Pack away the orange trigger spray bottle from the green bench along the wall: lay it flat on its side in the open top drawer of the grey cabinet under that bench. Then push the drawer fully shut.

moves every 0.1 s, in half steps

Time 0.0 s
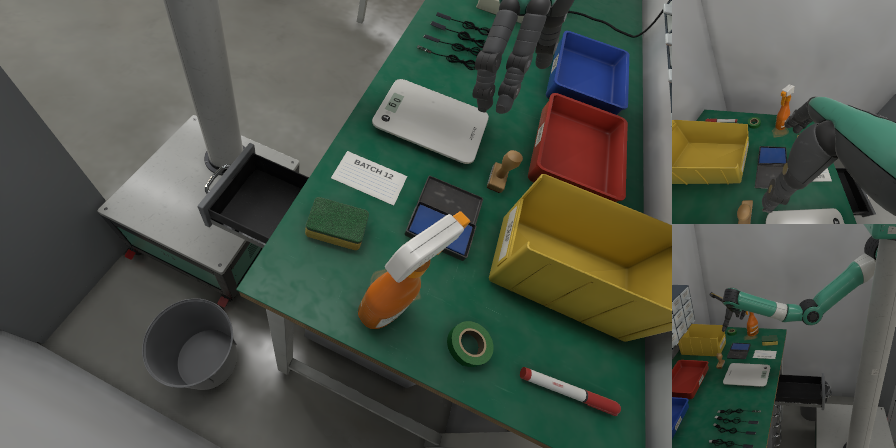C560 R571575352525593472431497428119t521486652i530630654m506630655

hold
R494506494497500497500
R485516482493502492500
R470530464487504488500
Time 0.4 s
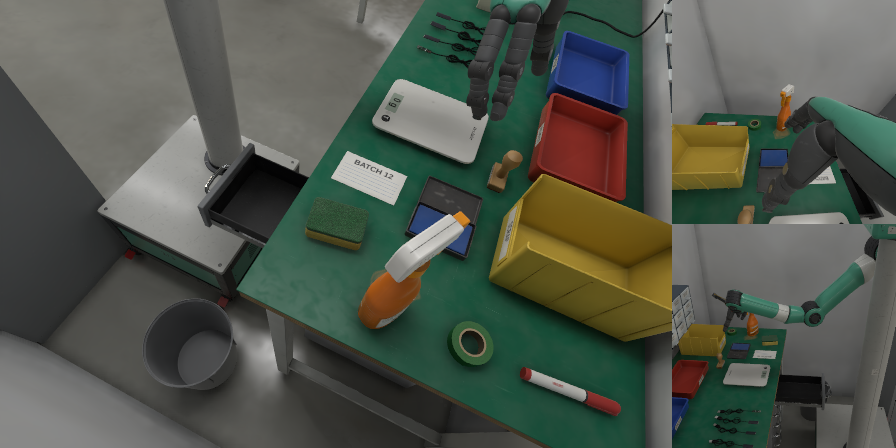C560 R569577349529590469430497428119t521486652i530630654m506630655

R454542451481506483500
R441552443476508481500
R433556439476508481500
R428554437476510481500
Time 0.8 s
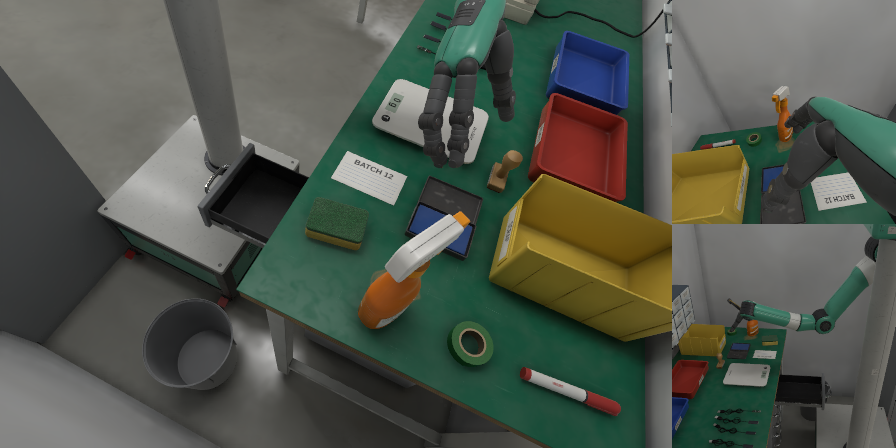C560 R556588336538579453426496433119t521486652i530630654m506630655

R424552436479512482500
R423550439479514482500
R423548441479514482500
R423550441481512483500
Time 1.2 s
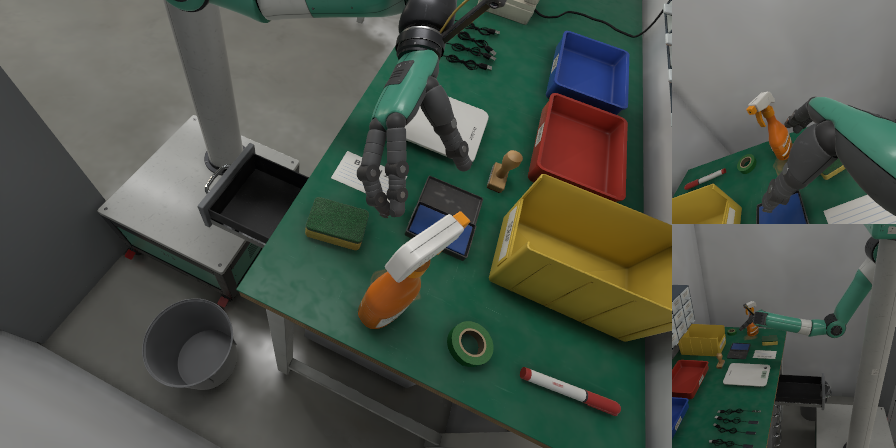C560 R539598321543565438419497441119t521486652i530630654m506630655

R421548441482512485500
R427542446484512485500
R439536454485510488500
R453528464488508491500
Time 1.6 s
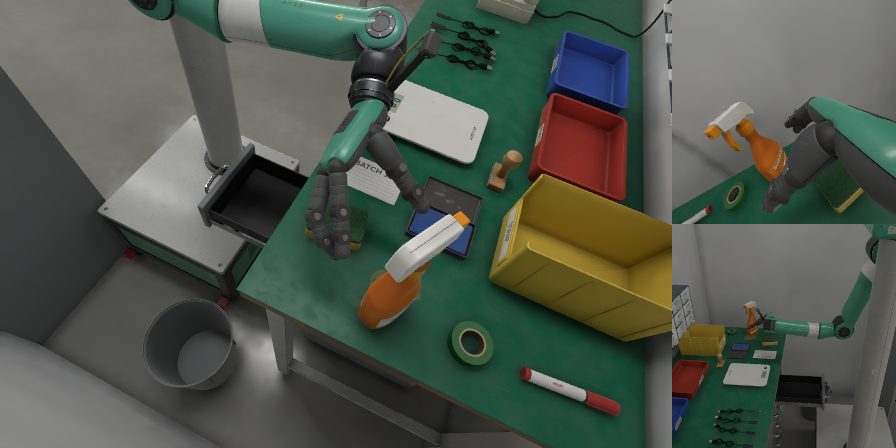C560 R525607310544553428415499447119t521486652i530630654m506630655

R467518474493506492500
R480510486
R492504496
hold
R500500500
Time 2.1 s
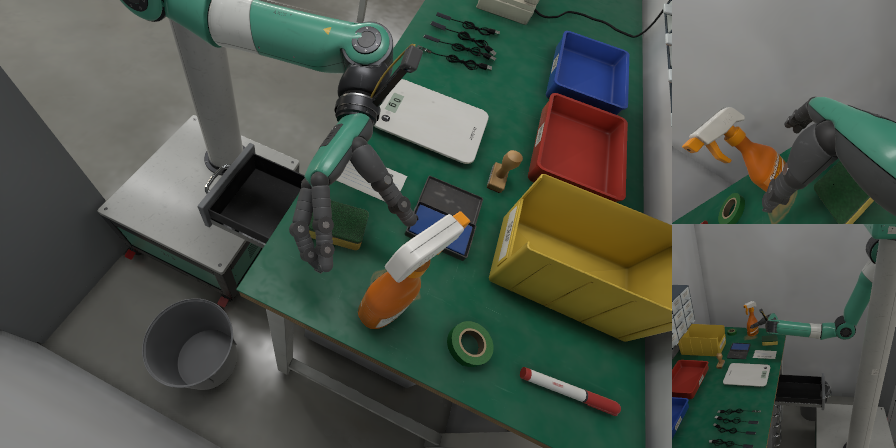C560 R521609307544550426414500449119t521486652i530630654m506630655

hold
R505506492t500506501i500494501m500494500
R512514481t500508501i500492501m500496500
R520522467t500508502i500494501m500495500
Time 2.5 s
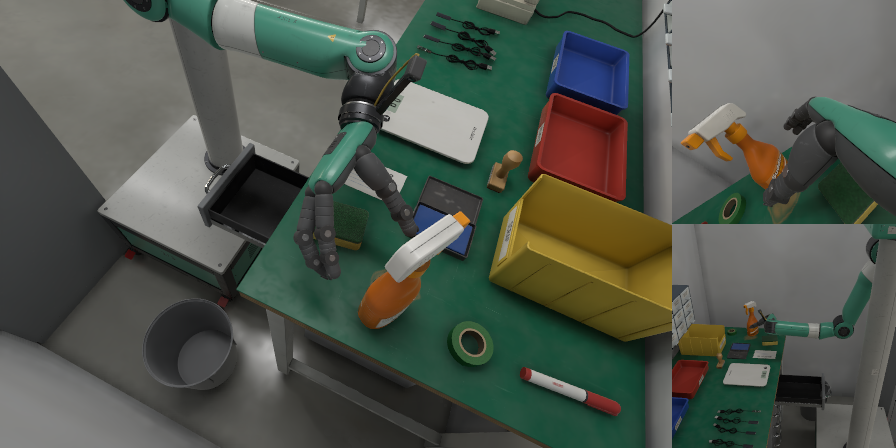C560 R523611304544550426414500449111t522493653i530622655m506626654

R526530454t500503500i500499500
R527530452500502500500t500502500i500498500m500495500
R524526460t500499500i500499500m500499500
R519520470t500510501i500493501m500496500
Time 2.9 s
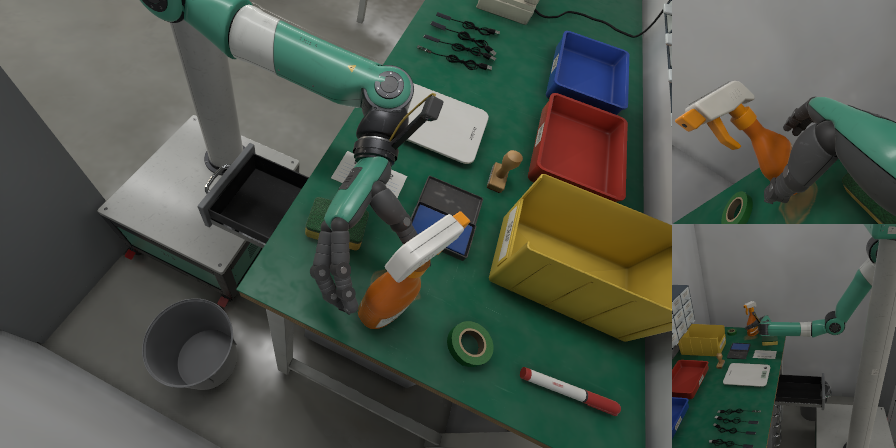C560 R528617294543550425413500450106t522495654i530621655m506623654

R513516478t500501500i500499500
R508510487t500506501i500497501
Rt500513501i500492501m500494500
Rt500497499i500501499m500499500
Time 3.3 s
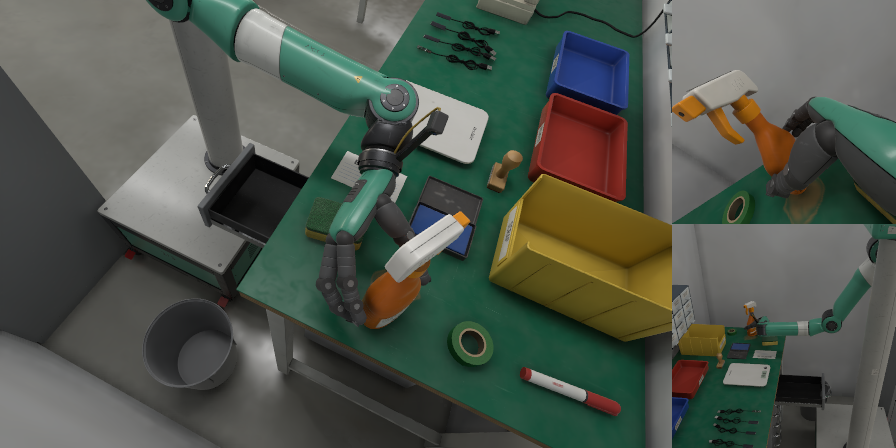C560 R530619292543550425413500450089t522506655i530613656m506617654

Rt500496499i500503499m500498500
Rt500491498i500502498m500495500
Ri500497499m500495500
Ri500496500m500495500
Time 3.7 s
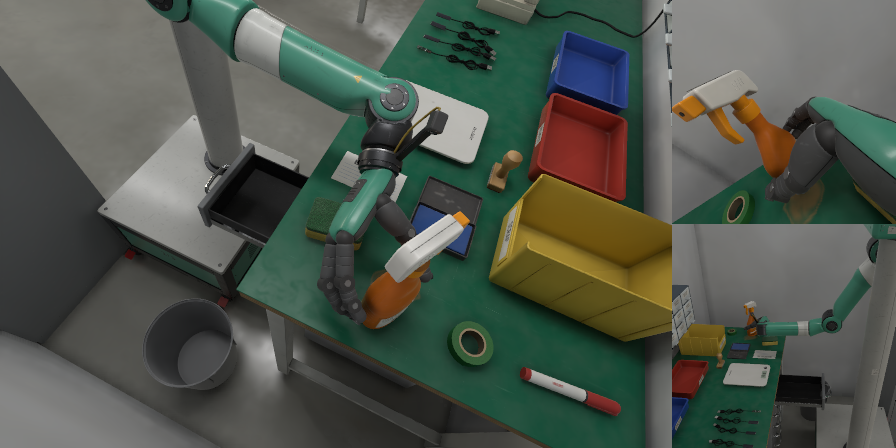C560 R530619292543550425413500450096t521498653i530614654m506613654

Rt500499500i500494500m500495500
Ri500494500m500495500
Ri500495500m500495500
Ri500494500m500495500
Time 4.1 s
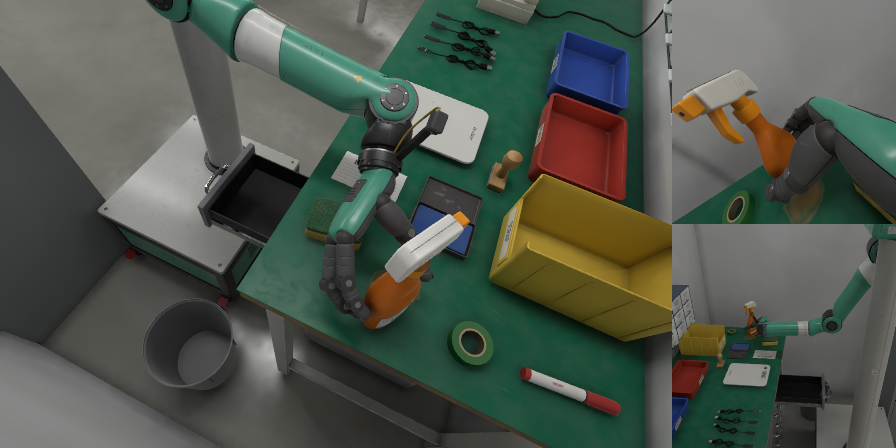C560 R530619292543550425414500450090t521497653i530608654m506607654

Ri500494500m500495500
Ri500495500m500495500
Ri500494500m499500500
Rt500504501i500498500m500499500
Rt500512501i500494500m500497499
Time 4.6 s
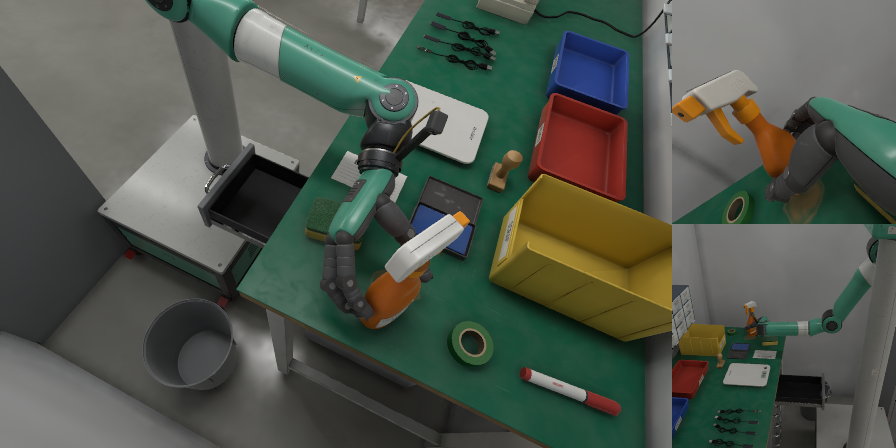C560 R530619292543550425413500450084t521499654i530603654m506604655

Rt500521501i500489499m500494499
Rt501523501i500485499m500493499
Rt501518500m500494499
Rt501521499i500484498m500491499
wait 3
R500496500
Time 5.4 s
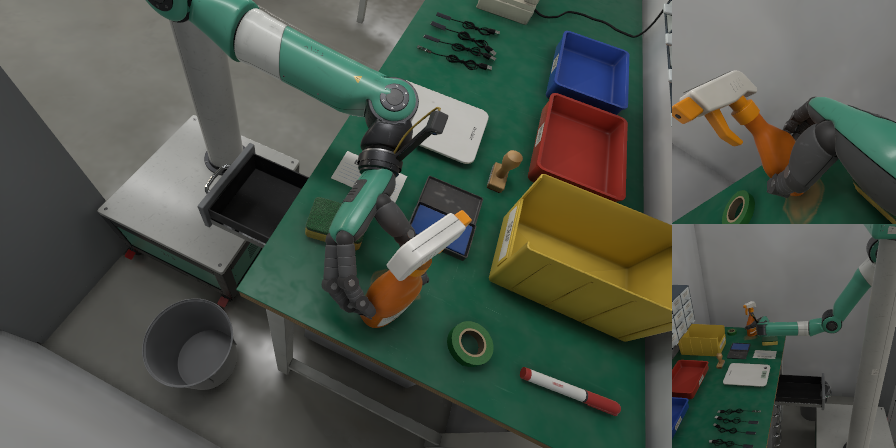C560 R530619292543550425414500450074t522506654i530599654m506600654

R502484499
R500468500
R487452511499498503500
R470444528500496506500
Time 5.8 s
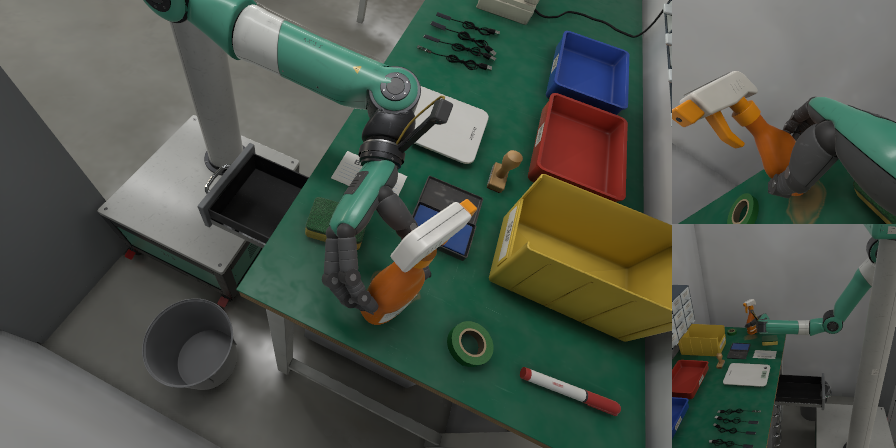C560 R529614293543551426414499449074t520506654i530599654m505601654

R452446545503494509500
R439452556504494511500
R429462562505494513500t504522500
R426472565505492515500
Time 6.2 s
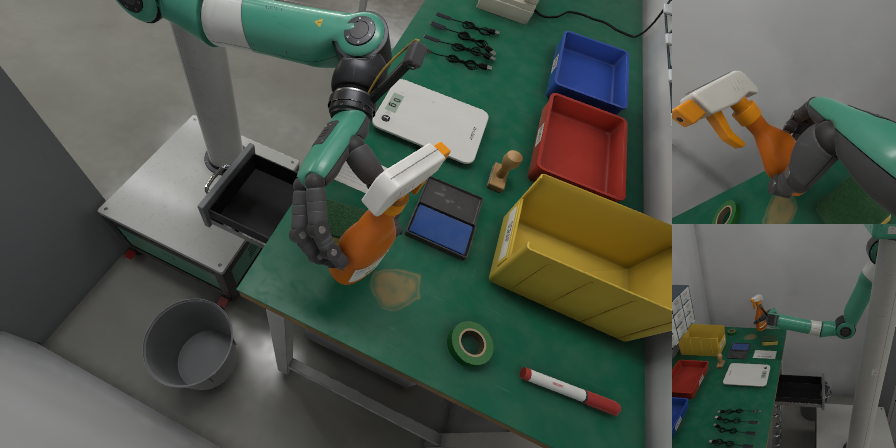C560 R516604304542557430417494445074t520506654i530599654m505601654

R426482565506492517500
R426488567506492517500
R426498565509492518500
R426506565509492520500
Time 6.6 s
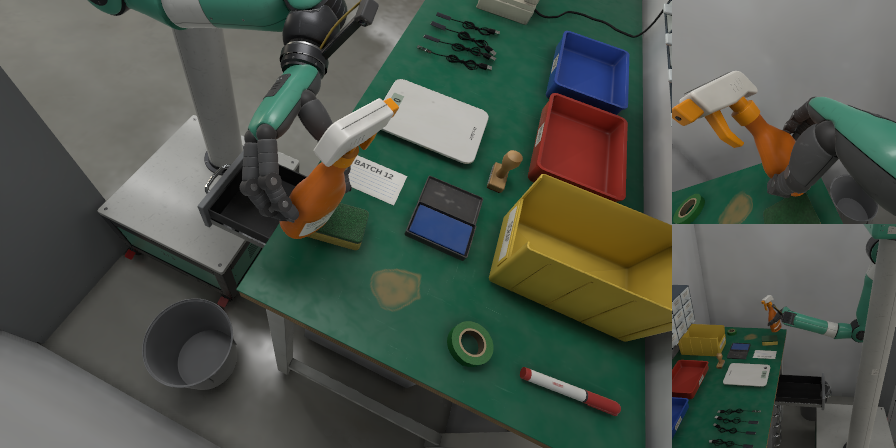C560 R500602319539567436422487439074t521505654i530599654m505600654

R429520564509490520500
R433532562511490519500
R437546561511490519500
R442554557512490521500
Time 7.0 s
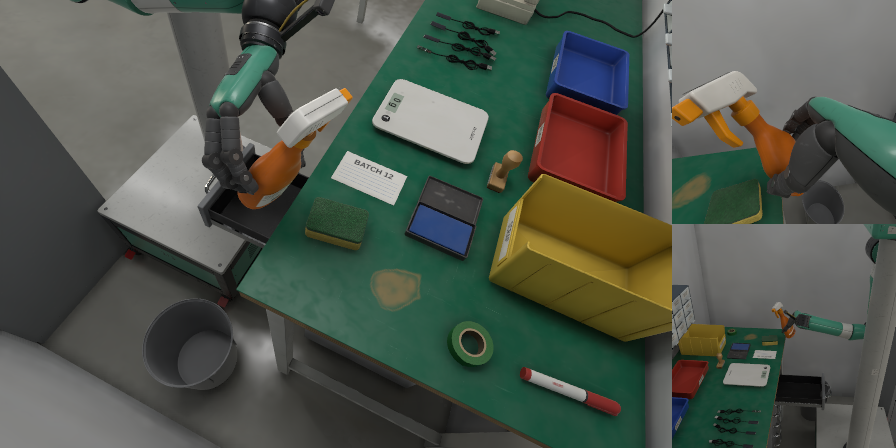C560 R485609334533577445430481432074t521505654i530599654m505600654

R446562556512490521500
R451564554512490521500
R453568553512490521500
R456570550514490521500
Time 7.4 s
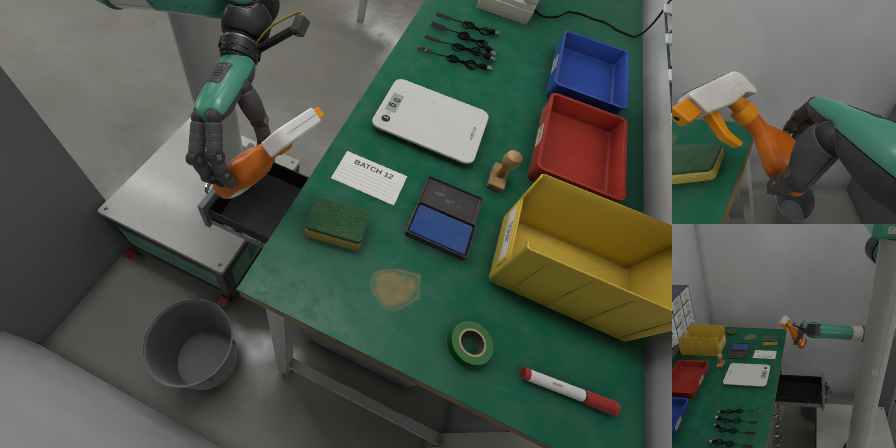C560 R473624346523586454439476425074t521505654i530599654m505600654

R458572549514492521500
R462570548512492521500
R470562541511492519500
R477550532512492515500
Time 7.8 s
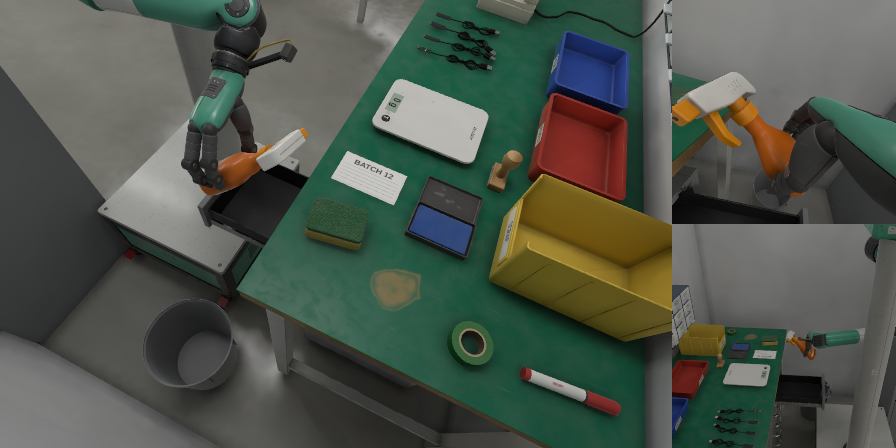C560 R464640356512592463448474419074t521505654i530599654m505600654

R483534523509494512500
R489522517505496509500
R497510510
R499502503502500499500
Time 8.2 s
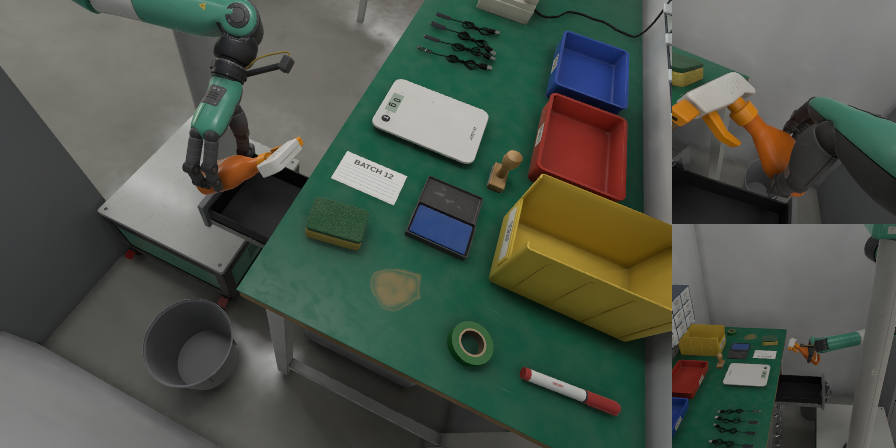C560 R462647360506594467452474416074t522505654i530598654m505600654

hold
hold
R498510507503498503500
R497528516506498511500
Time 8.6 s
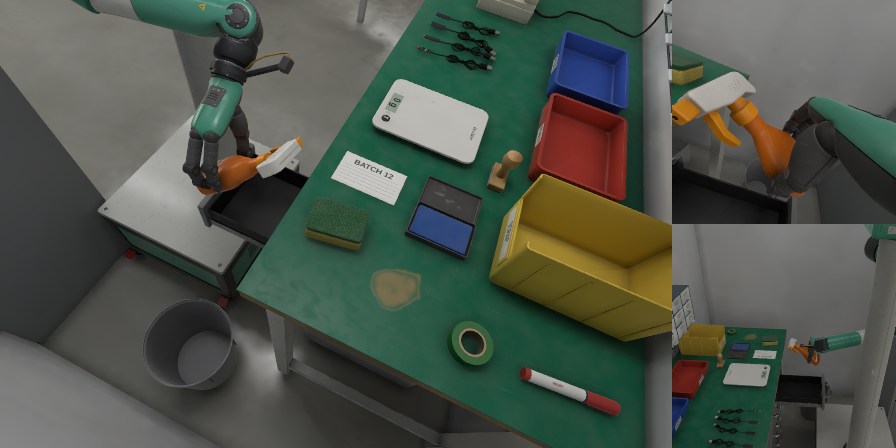C560 R461648361506595468453474416074t522505654i530598654m505600654

R498548524509496518500
R504564528511494524500
R515572529512492528500
R528574524515492531500
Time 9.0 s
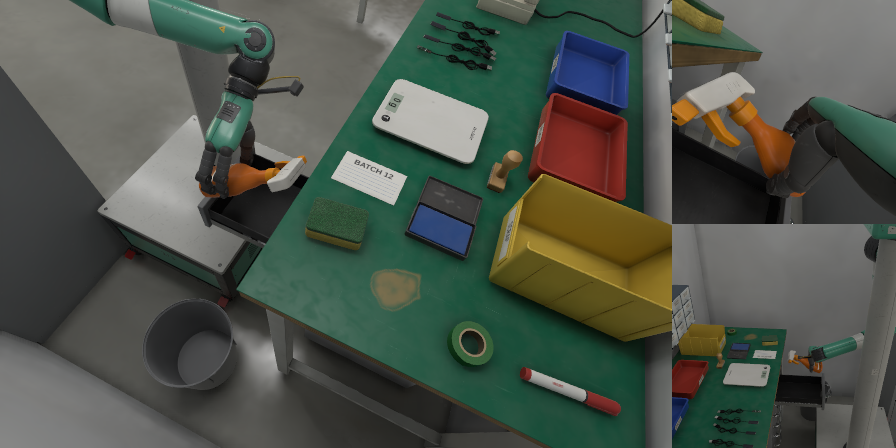C560 R462662367490596475461473412074t522505654i530598654m506600654

R537572521518492532500
R542568517519492529500
R542566517518492527500
R538566516518494527500
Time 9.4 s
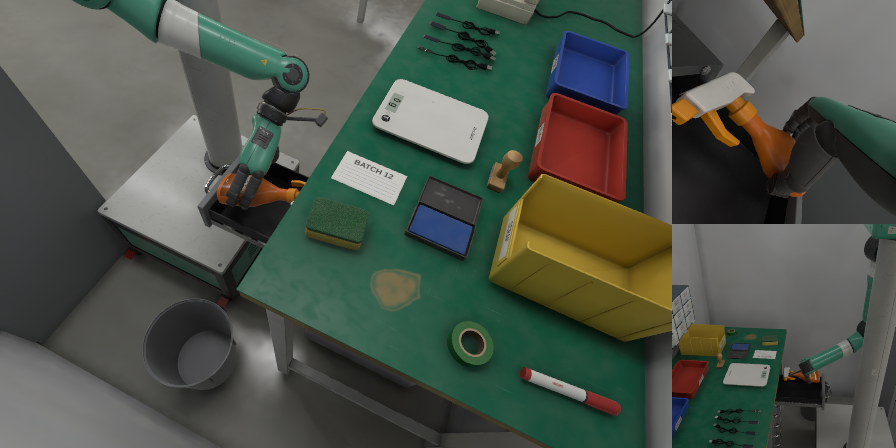C560 R469678371468594486473476407074t523505654i530598654m506599654

R531564516518494527500
R523562517519494523500
R515552518517494517500
R510540516512496515500
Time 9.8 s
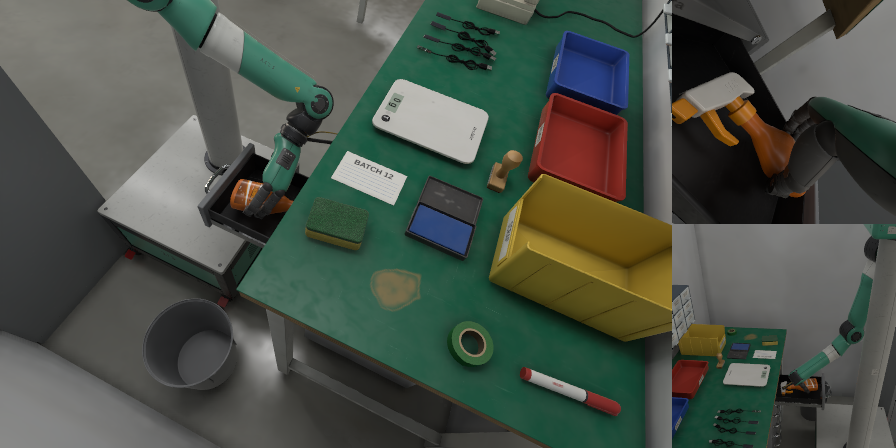C560 R474692375451587495481484403074t523505654i530599654m506599654

R506530511508498510500t499523499i499486498m501494499
R506524506506500504500
R501522502
R502518499
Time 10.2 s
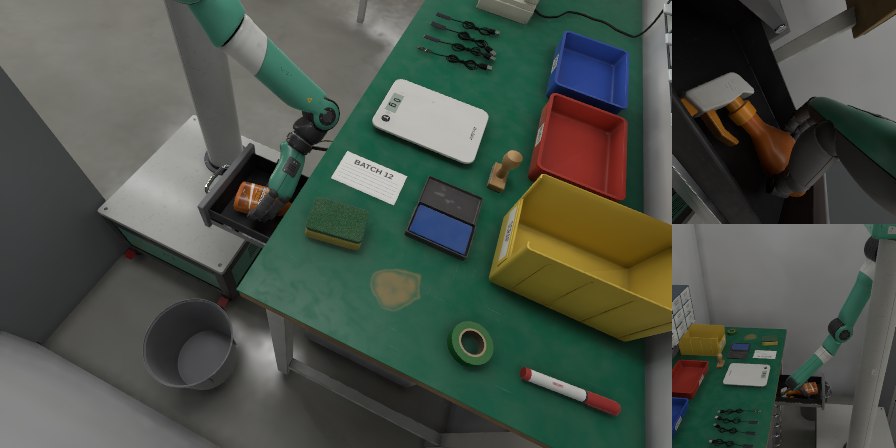C560 R474698377446584498482487402073t523505654i530599654m506599654

hold
hold
hold
R498502501t500517500i499490499m500495499
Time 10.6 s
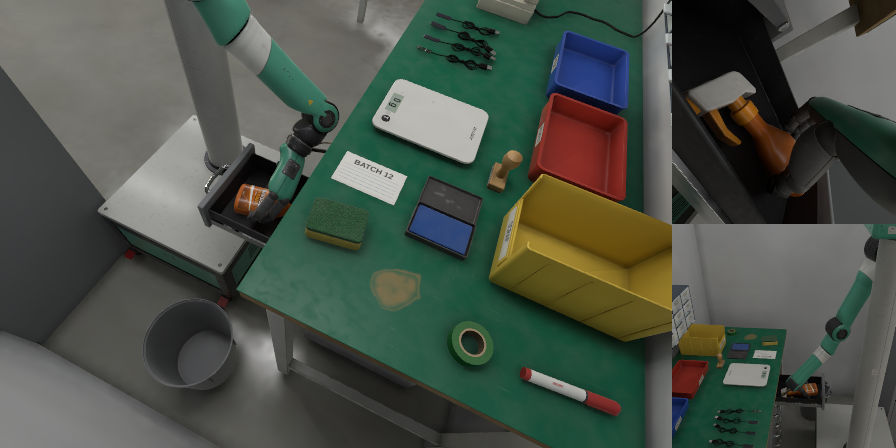C560 R474699377446584499482487402073t522505654i530599654m506600654

Rt500506500i500496500m500498500
Rt500499500i500501500m500501500
Rt500499500i500501500m500501500
Rt500498500i500502500m500502500
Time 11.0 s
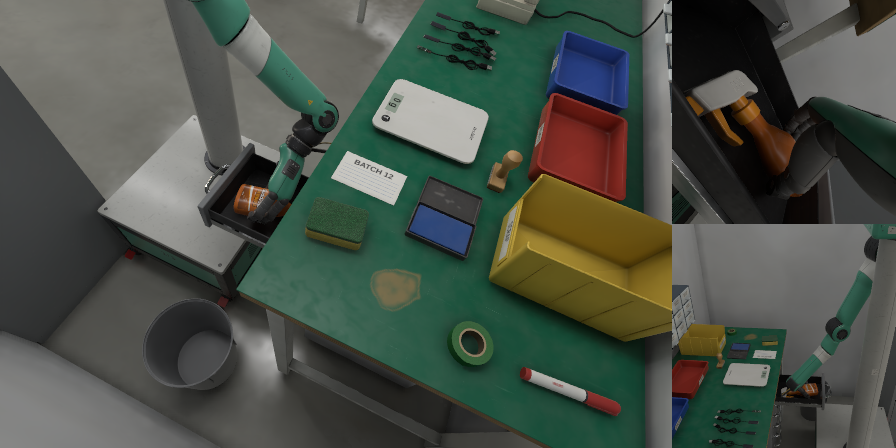C560 R474700377446584499482487402077t522503654i530600654m506601654

Rt500498500i500502500m500502500
R500500500t500495500i500507500m500507500
Rt500492500i500514500m500513500
Rt500495500
